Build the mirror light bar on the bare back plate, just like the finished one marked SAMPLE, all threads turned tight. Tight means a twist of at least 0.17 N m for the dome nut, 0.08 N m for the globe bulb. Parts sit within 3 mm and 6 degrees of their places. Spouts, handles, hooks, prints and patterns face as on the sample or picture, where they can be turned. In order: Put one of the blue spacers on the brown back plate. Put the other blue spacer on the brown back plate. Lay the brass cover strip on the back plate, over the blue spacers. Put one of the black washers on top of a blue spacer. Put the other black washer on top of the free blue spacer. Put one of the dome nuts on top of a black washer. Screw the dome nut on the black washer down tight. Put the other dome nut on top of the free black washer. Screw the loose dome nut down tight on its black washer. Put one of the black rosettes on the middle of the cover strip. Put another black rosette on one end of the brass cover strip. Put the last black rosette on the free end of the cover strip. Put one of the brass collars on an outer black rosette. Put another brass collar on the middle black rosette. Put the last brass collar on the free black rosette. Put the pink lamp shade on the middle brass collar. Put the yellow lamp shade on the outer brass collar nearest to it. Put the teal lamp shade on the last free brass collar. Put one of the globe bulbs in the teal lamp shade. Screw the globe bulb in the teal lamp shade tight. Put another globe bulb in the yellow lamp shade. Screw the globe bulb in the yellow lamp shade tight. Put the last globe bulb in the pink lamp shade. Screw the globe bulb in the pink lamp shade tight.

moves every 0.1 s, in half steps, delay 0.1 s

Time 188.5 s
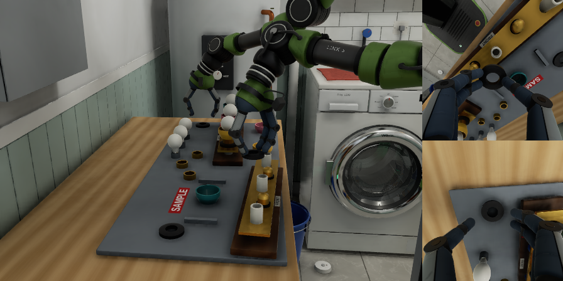C520 R492604617500600500599500490061t500460645i512539647m488539647e571514565 L524583468500600500414500449032t500525644i512476646m488475647e602528418

L514544469
L507542488
L502526496
hold
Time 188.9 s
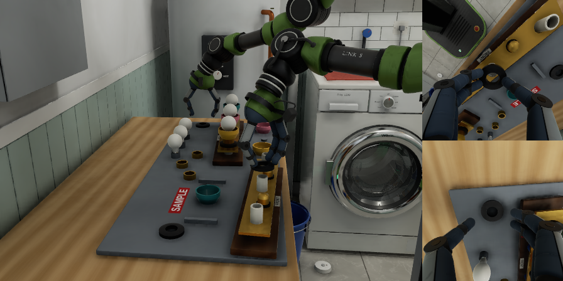C520 R492604617500600500599500490061t500460645i512539647m488539647e571514565 L527589461500600499414500449032t500525644i512476646m488475647e607527414

L502502498
hold
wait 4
L502500500
hold
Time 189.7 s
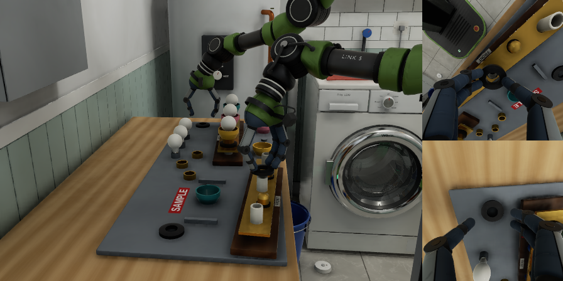C520 R492604617500600500599500490061t500460645i512539647m488539647e571514565 L527590461500600499414500449032t500525644i512476646m488475647e607527414

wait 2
L502502498502500500500
L502506498
L502512498502500500500
L502516498
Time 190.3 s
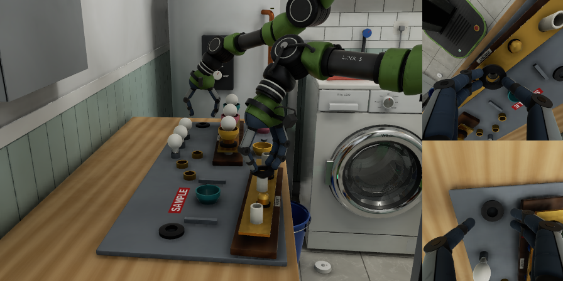C520 R492604617500600500599500490061t500460645i512539647m488539647e571514565 L527591461500600500414500449032t500525644i512476646m488475647e607527414

L502520498
L502522498
L500526498
L500532498
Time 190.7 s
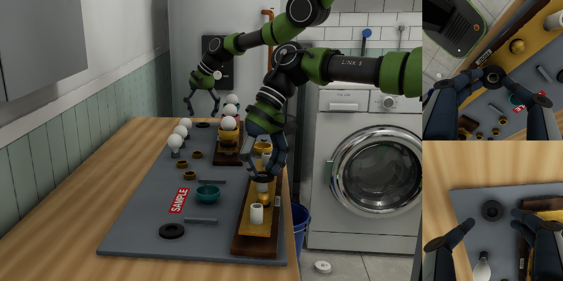C520 R492604617500600500599500490061t500460645i512539647m488539647e571514565 L527595461500600500414500449032t500525644i512476646m488475647e607527414

L502534498
L502530498
L502518500
L502508498
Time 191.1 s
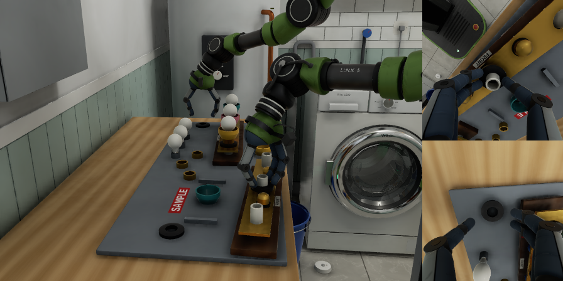C520 R492604617500600500599500490061t500460645i512539647m488539647e571514565 L527601461500600500414500449032t500525644i512476646m488475647e606528414

hold
hold
R502514498 Lt500491498
R500530498 Lt500495499i500504499m500504499
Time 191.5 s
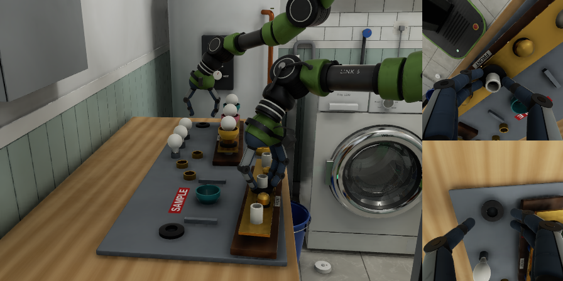C520 R492604617500600500599500490061t500460645i512539647m488539647e571514565 L527601461500600500414500449032t500525644i512476646m488475647e606528415

R500540498 Lt500502501i500498500m500498500
R500536500 Lt500507501i500494500m500494500
R502524498 Lt500508501i500493500m500493500
Lt500508500
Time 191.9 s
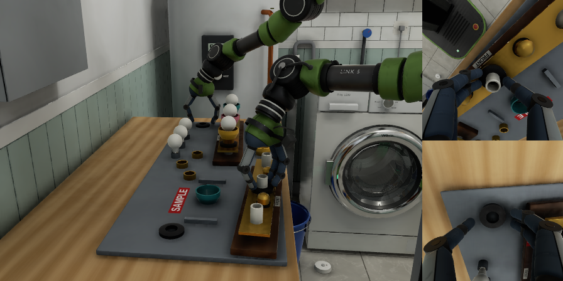C520 R492611617500600500599500490061t500460645i512539647m488539647e567510569 L527601461500600500414500449038t500528645i512473646m488473647e606528415

R502500498 Lt500503500m500498500
Li500499500
Lt500499500
Rt500504500i500496500m500496500 Lt500504500i500495500m500495500
Rt500512500i500488500m500488500 Lt500507500i500492500m500492500
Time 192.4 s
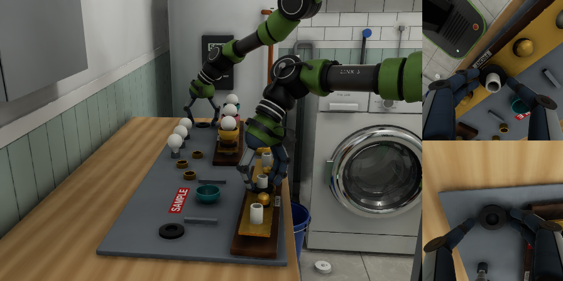C520 R492612617500600500599500490061t500460645i512539647m488539647e566509570 L527601461500600500414500449047t500533645i512469646m488469647e606528415

Rt500512500i500488500m500488500 Lt500507500
Rt500512500i500488500m500488500
Rt500502500i500498500m500498500
Rt500505499i500496499m500495499
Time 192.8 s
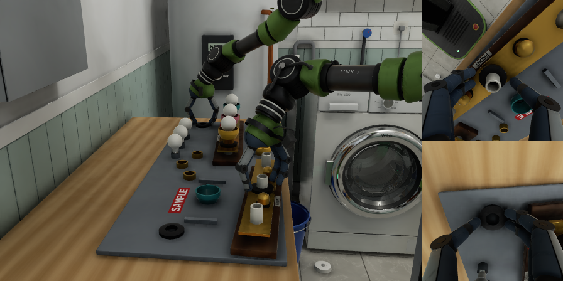C520 R492612618500600500599500490039t500472645i512528647m488527647e566509570 L527601461500600500414500449060t500539645i512462646m488462647e606528415

Rt500510497i500493498m500492498
Rt500512497i500491498m500490498
Rm500492498 L500496500
R502496498 L500484500
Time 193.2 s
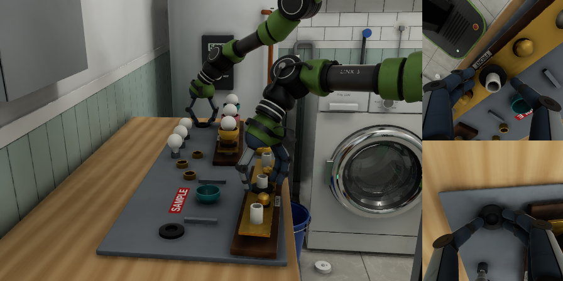C520 R492612618500600500599500490032t500475645i512525646m488525646e566509570 L527601461500600500414500449061t500540645i512461646m488461647e606528415

R502494498 L500466498
R502480498t500506499i500495499m500494499 L498444496500496500500
R502460498 L489432489500488500500
R502432498 L460450475500468500500
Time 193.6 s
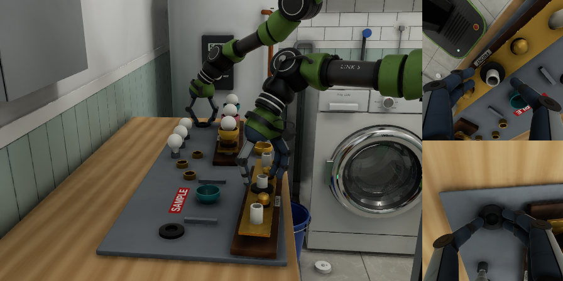C520 R492611618500600500599500490032t500476645i512525646m488525647e567510569 L527596461500600500415500448061t500540645i512461646m488461647e607528414

R502410496500498500500 L429478459500446500500
R505392492 L409500450500432500500
R507382482500496500500t500507498i500494499m500494498 L401508447500426500500
R515388457500494500500t500508498m500493498 L401510445498426500500
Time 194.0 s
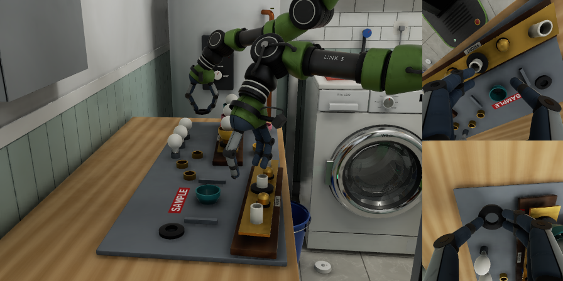C520 R492596617500600500600500490032t500475645i512525646m488525647e574516563 L516590455500600501432501426062t500540645i512461646m488461647e600529421

R525404430500488500500t500509497i500493498m500492498 L403510445498426500500
R535434402500484500500 L403508445498426500500
R540460386500480500500i500493498 L403508445498426500500
R542480379498480500500 L403508445498426500500
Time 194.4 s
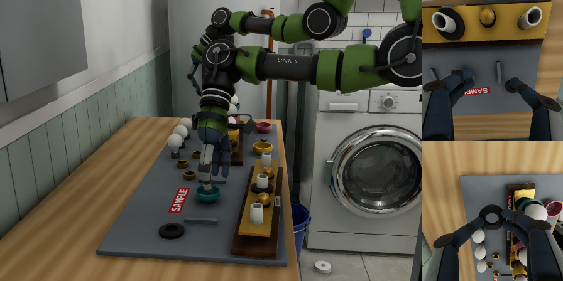C520 R496579607499600500600501496032t500476645i512524646m488525647e583522554 L498592446500600501473501404062t500540645i512461646m488461647e582528429

R542490377498478498500 L407512448500430500500
R542494377498478498500 L427528459500444500500
R544496377498478500500 L454544473500462500500
R544494377498480500500 L479548487
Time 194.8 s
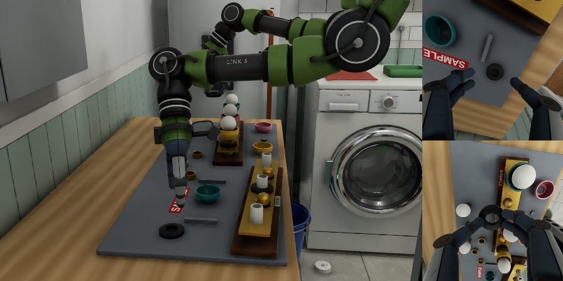C520 R503576585500600500600500510032t500476645i512524646m488525647e595527542 L481595437501600501516501401062t500540645i512461646m488461647e560521433

R546494377498480500500 L494540494
R544492377500478500500 L500524498
R544494377500478500500 L502510500500500502500
R542494379498478500500
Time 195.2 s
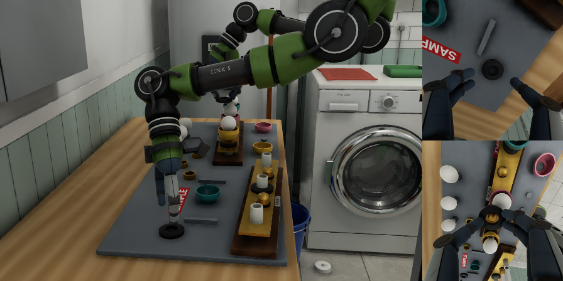C520 R511575563500600500597500523032t500476645i512524646m488525647e608529534 L478603435501600501524500403062t500540645i512461646m488461647e553518434

R542494379498480500500
R542494379498480500500
R544494379498480500500
R544494379498478500500
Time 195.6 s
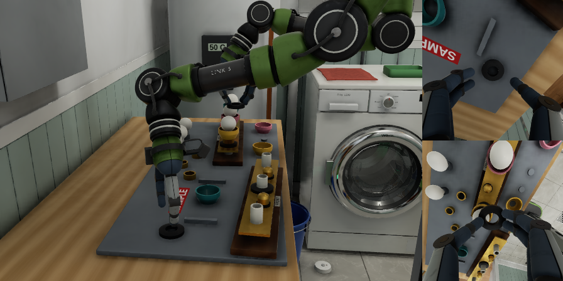C520 R518574540500600501594500535032t500476645i512524646m488525647e620528531 L478604435500600500524500403062t500540645i512461646m488461647e553518434

R544494379498478500500
R542494379498480500500
R542498379498480500500
R542516385498480500500
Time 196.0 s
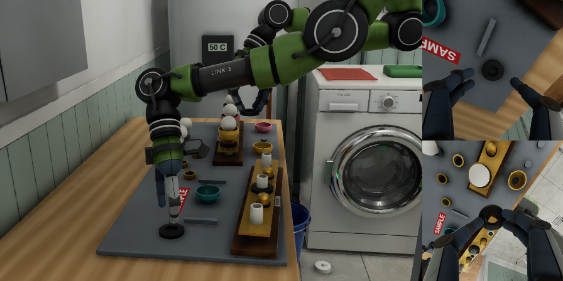C520 R526573518500600500588500547032t500476645i512524646m488525647e627527535 L478603435500600500524500403062t500540645i512461646m488461647e553518434

R539538392498482500500
R529562420498486500500
R520574447498490500500
R510568473
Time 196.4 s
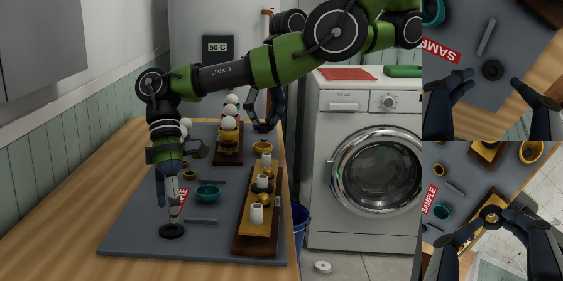C520 R533579499500600500582500557032t500476645i512524646m488525647e628527540 L478603435500600500524500403062t500540645i512461646m488461647e553518434

R505552488
R502530496t500507498i500494498m500493498
Rt500506498i500496498m500495498
hold
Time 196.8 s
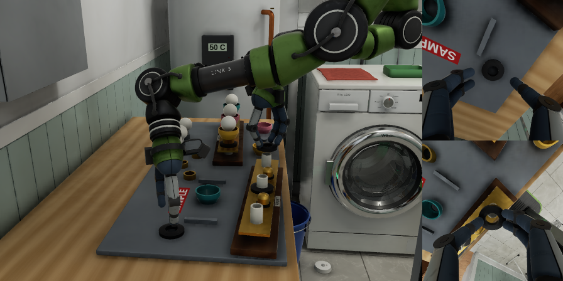C520 R534589495500600500581500559032t500476645i512524646m488525647e627527540 L478604435500600500524500403062t500540645i512461646m488461647e553518434

Ri500496499
hold
hold
hold
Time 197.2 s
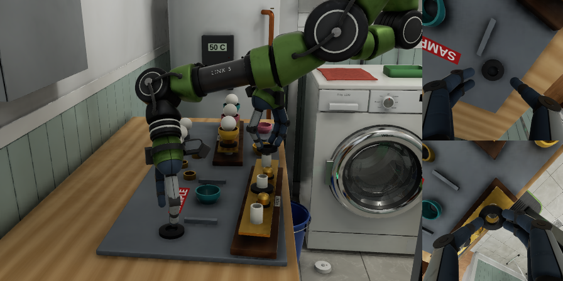C520 R534590495500600500581500559032t500476645i512525646m488525646e627527540 L478603435500600500524500403062t500540645i512461646m488461647e553518434

R502498502
R502500502
R502500502
hold
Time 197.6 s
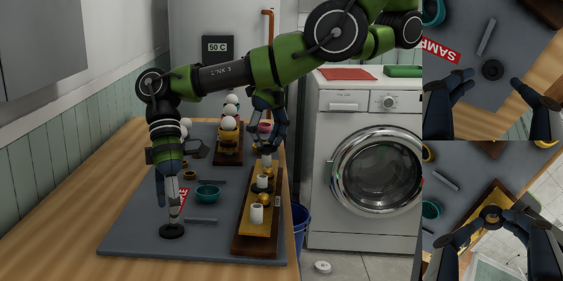C520 R534590495500600500581500559032t500476645i512525646m488525646e627527540 L478604435500600500524500403062t500540645i512461646m488461647e553518434

hold
R502502500
R502506500
R502512500
R502518500
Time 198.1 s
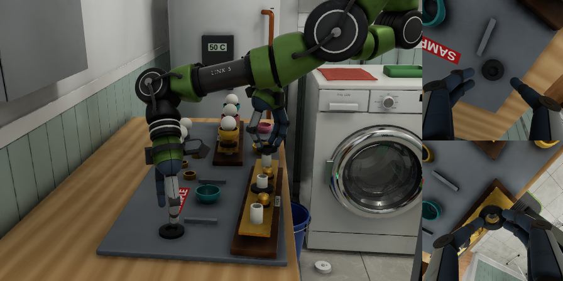C520 R534591496500600500581500559032t500476645i512525646m488525646e627527540 L478604435500600500524500403062t500540645i512461646m488461647e553518434

R502520500
R502520500
R500526500
R502532500
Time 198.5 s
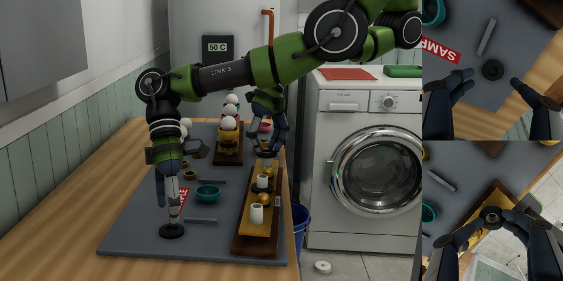C520 R534594496500600500581500559032t500476645i512525646m488525646e627527540 L478603435500600500524500403062t500540645i512461646m488461647e553518434

R502534500
R502530500
R502520500
hold
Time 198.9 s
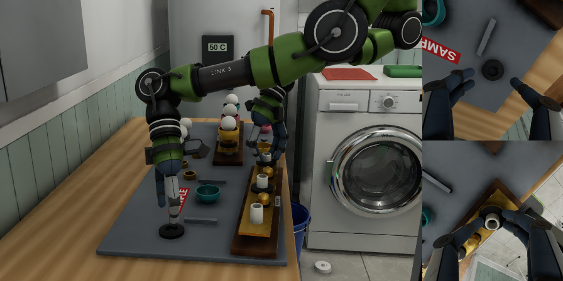C520 R534600496500600500581500559032t500476645i512525646m488525646e626527540 L478604435500600500524500403062t500540645i512461646m488461647e553518434

hold
hold
Rt500504499i500496499m500495499 L502510498
Rt500499500i500501500m500499500 L502520498
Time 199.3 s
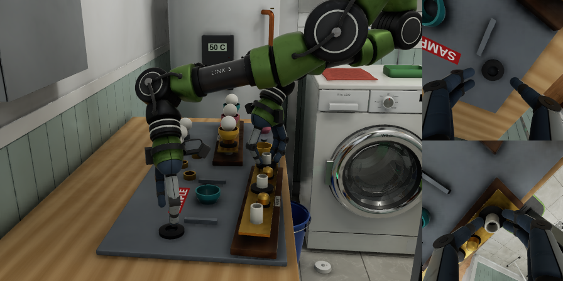C520 R534601496500600500581500559032t500476645i512525646m488525646e626527540 L478604435500600500524500403062t500540645i512461646m488461647e553518434

Rt500494501i500505500m500504500 L502532498
Rt500492501i500507500m500506500 L502534500
Rt500492501 L502532500
Rt500496500 L502524500
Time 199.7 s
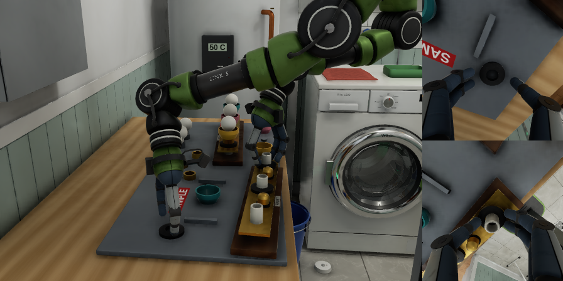C520 R534601496500600500581500559042t500470645i512529646m488529646e626527540 L478609435500600500524500403062t500540645i512461646m488461647e550516434

Rt500499500 L502514500
hold
hold
R502498498502498500500
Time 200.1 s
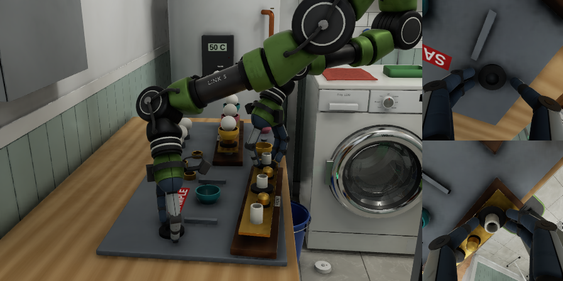C520 R534601496500600500581500559046t500468645i512531646m488531646e626527540 L478612435500600500524500403062t500540645i512461646m488461647e548515435

hold
hold
Lt500496500i500504500m500504500
Lt500488500i500512500m500512500
Lt500488500i500512500m500512500
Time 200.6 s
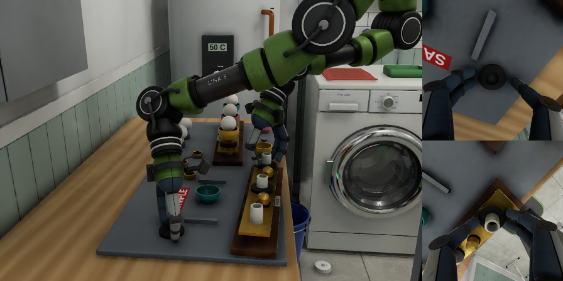C520 R534601496500600500580500560046t500468645i512531646m488531646e626527540 L478612435500600500524500403061t500539645i512462646m488462647e548515435

Lt500488500i500512500m500512500
Lt500499500i500501500m500501500
Lt500496499i500502499m500503499
R502498500 Lt500493498i500505499m500506499
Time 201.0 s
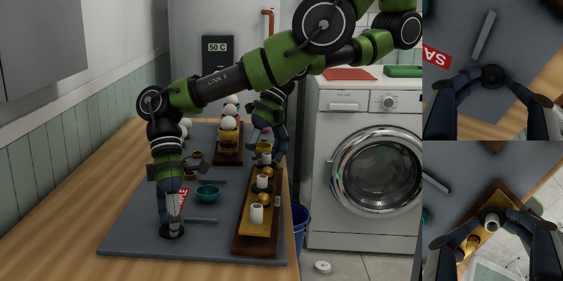C520 R534601496500600500580500560046t500468645i512531646m488531646e626527540 L478612435500600500524500403039t500528646i512472647m488472647e548515435

R500482500 L502498500t500492498i500506499m500507499
R498464502 L502496500498500500500t500492498i500506499
R484442505 L510486499i500505499m500505499
R465432512500498500500 L520474495t500493499i500506499m500506499
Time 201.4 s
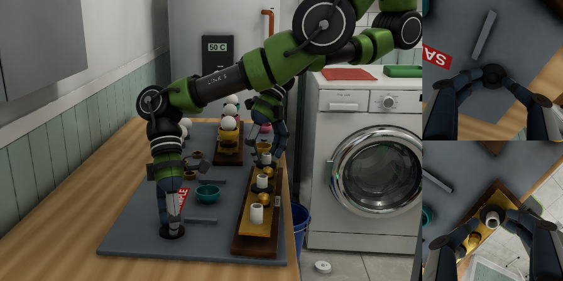C520 R533597496500600500580500560046t500468645i512531646m488531646e626527540 L478612435500600500524500403032t500524644i512475646m488475646e548515435

R431442519500494500500 L541462491500502500500t500495499i500505499m500504499
R404462528500492500500 L561454488500506500500t500494499i500506499m500505499
R387478534500492500500 L583446484500508500500t500495499i500505499m500505499
R385486544500492502500 L595440482500508500500t500503502i500500501m500500501
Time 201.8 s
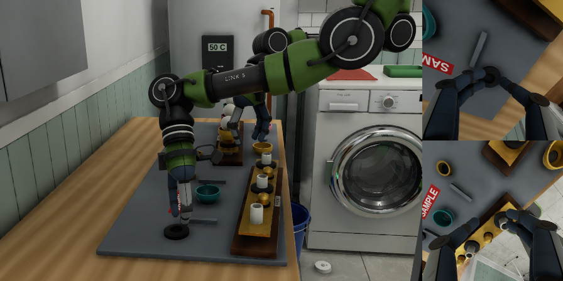C520 R520588500500600500578500562046t500468645i512531646m488531646e619528536 L486605433500600500522500402022t500519644i512480645m488480646e559521432

R409490544500492502500 L581450485500506500500t500501501i500500501m500500501
R452494529 L549470491t500505502i500498501m500497501
hold
R500498502
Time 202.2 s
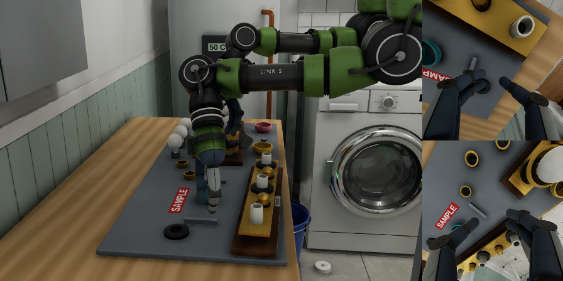C520 R506587506500600500576500565046t500468645i512531646m488531646e605528532 L498597431500600500519500402024t500521645i512480646m488480646e577527428

hold
R502498500 Lt500503500i500497500m500497500
R500488504 L492502501500496500500t500511500i500488500m500489500
R497474510 L482504505500488500500t500518500i500482500m500483500
R488464529500498500500 L463510508500478500500t500515500m500485500
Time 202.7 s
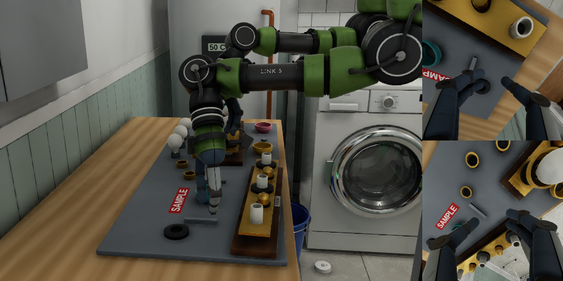C520 R505586506500600500576500566046t500468645i512531646m488531646e604528532 L498597431500600500520500402032t500525646i512476646m488476647e577527428

R476466553500494500500 L447514510500470500500
R463480578500492500500 L437518512500466500500i500496500
R451494595500492500500 L435520512500466500500
R449512603500492500500 L447518510502472502500
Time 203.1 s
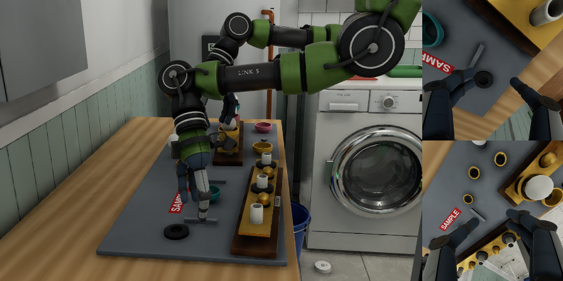C520 R501581514500600500574500568046t500468645i512531646m488531646e601528532 L489600433500600500535499406061t500540646i512462646m488462647e564523431

R451526603500492500500 L461514507502478502500
R458550589502492500500 L480508505
R467572574502492500500 L494502502500494500500
R479584551
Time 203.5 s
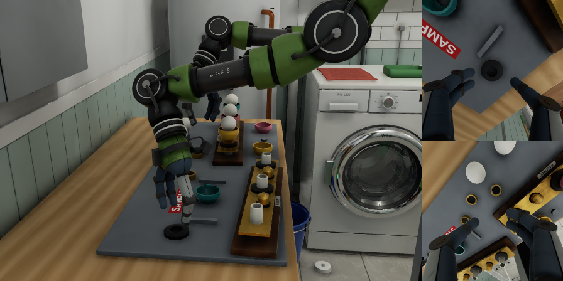C520 R492585533500600500570500571046t500468645i512531646m488531646e591527535 L481603434500600500549500413062t500540646i512461646m488461646e552517433

R488584529
R495570512
R500550502
R502528500
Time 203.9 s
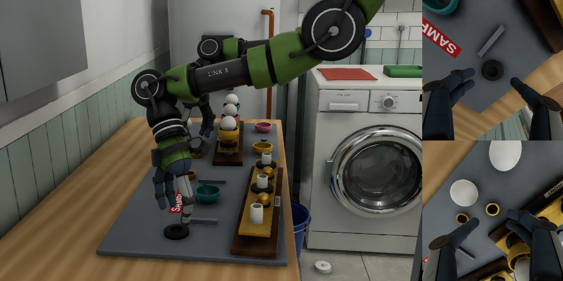C520 R489600540500600500568500573046t500468645i512531646m488531646e584525538 L481603434500600500550500413062t500540646i512461646m488461646e552517433

R502512500
hold
hold
hold
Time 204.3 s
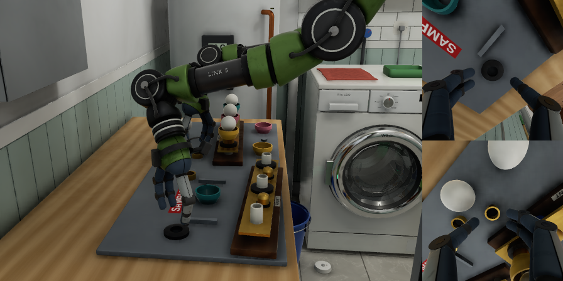C520 R489604540500600500569500573046t500468645i512531646m488531646e583524538 L481603434500600500550500413062t500540646i512461646m488461646e552517433

L500510500
L500520498
L500530498
L502536498
L502532500
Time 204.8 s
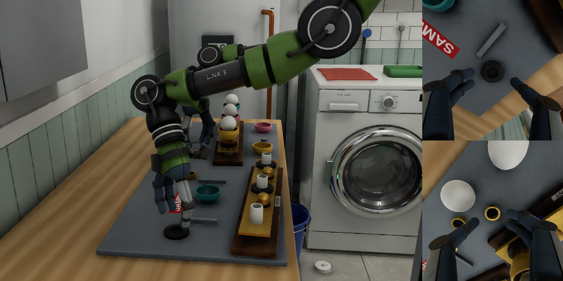C520 R489604540500600500569500573046t500468645i512531646m488531646e583524538 L481607434500600500549500413062t500540646i512461646m488461646e550516433

L502524500
L502514500
hold
hold
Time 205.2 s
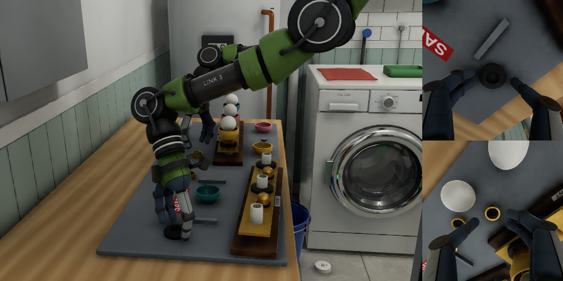C520 R489604540500600500569500573046t500468645i512531646m488531646e583524538 L481612434500600500549500413062t500540646i512461646m488461646e546514434

hold
Lt500496500i500504500m500504500
Lt500488500i500512500m500512500
Lt500488500m500512500
Lt500488500i500512500m500512500
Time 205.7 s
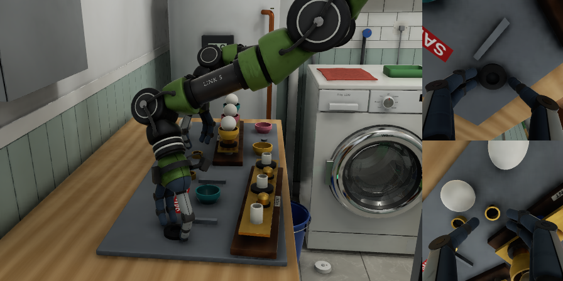C520 R489604540500600500569500573046t500468645i512531646m488531646e583524538 L481612434500600500549500413049t500533646i512467646m488467647e546513434

Lt500498500i500501500m500501500
Lt500496498i500502499m500502499
Lt500493498i500505499m500505499
L502498500
L502494500
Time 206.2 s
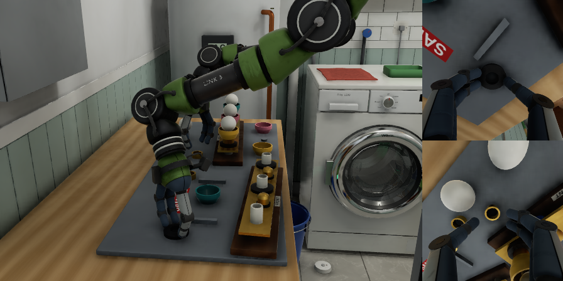C520 R489604540500600500569500573046t500468645i512531646m488531646e583524538 L481612434500600500549500413037t500526645i512473646m488473646e546514434

L502484498t500496499i500504499m500504499
L502466498t500495499m500505499
L504442498500502500500t500494499i500505499
L512422499t500493499i500506499m500506499
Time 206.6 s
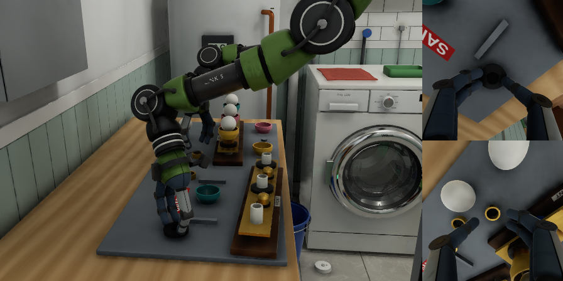C520 R489604540500600500569500573046t500468645i512531646m488531646e583524538 L481610434500600500549500413033t500524644i512475646m488475646e548515434

L532410494504508502500t500492498
L557410488508516505500t500491497i500507498m500507498
L585430482508524505500
L606454479504528502500
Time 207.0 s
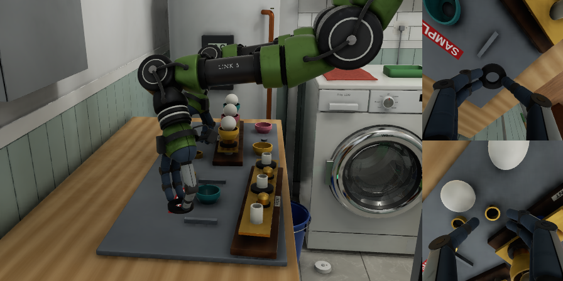C520 R489604540500600500569500573046t500468645i512531646m488531646e583524538 L485595433499600502545503411032t500524645i512475646m488475646e561522431

L618480478498532498500
L618494480494532498500
L608500481492530497500
L593502482494526498500
